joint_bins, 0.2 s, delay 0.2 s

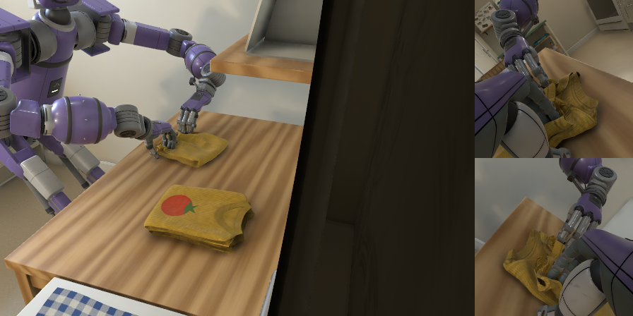R joints 107 50 -92 101 121 -39 -59, 483 -49 22, 2 28 -96, 6 96 28, 36, tips 15 22 124, 21 74 126, 4 73 125, -12 72 121. L joints 99 52 -80 93 126 -55 -73, 489 104 21, -2 -28 -96, 6 96 -28, 37, tips 15 -21 124, 21 -74 125, 4 -73 125, -12 -74 121. Torso joints 326. Base. Camera 1091 -941 592, -32 81 -49, 92 39 3

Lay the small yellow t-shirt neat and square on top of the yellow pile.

133 127 124 130 121 127 136 108 128 128 128 128 127 128 128 128 128 128 128 128 132 127 126 128 123 126 135 105 128 128 128 128 128 128 128 128 128 128 128 128 128 128 128 128
